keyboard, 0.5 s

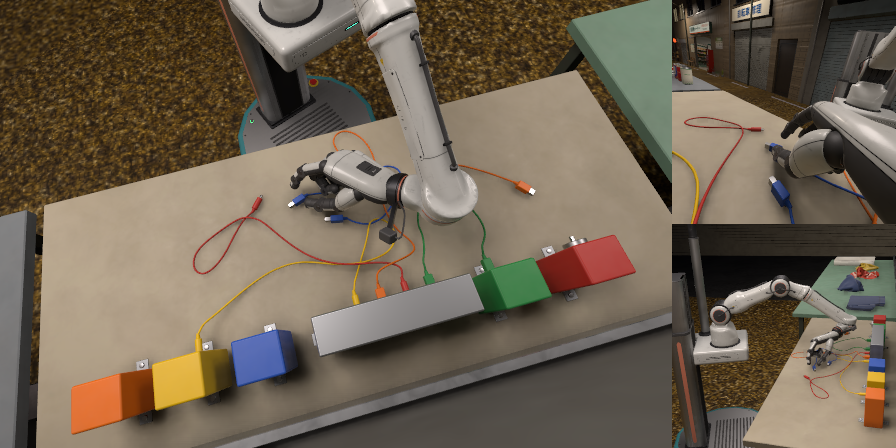R -75 671 284, -58 81 -8, -59 -35 72, 0, tips 36 73 170, 30 124 178, 9 62 105, -14 57 94, -30 55 85. Base. Camera 1510, -4 94 33, 100 4 0

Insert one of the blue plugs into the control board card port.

> a2 f15 s1 thumb 0 -4 1
